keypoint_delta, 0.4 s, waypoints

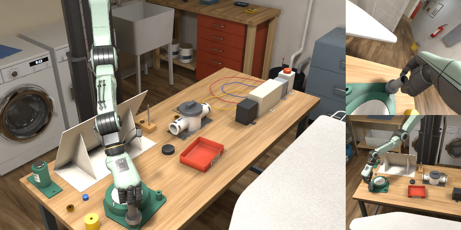R -143 843 833, 0 100 0, 42 0 -91, 9, tips 6 36 148, 25 75 150, 8 54 84, -13 51 75. Base. Camera 1819, -1 53 85, 100 1 0

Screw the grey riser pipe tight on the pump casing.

R498499500497500507502500493t514493501i495507500m500500500r500500500 B500500499
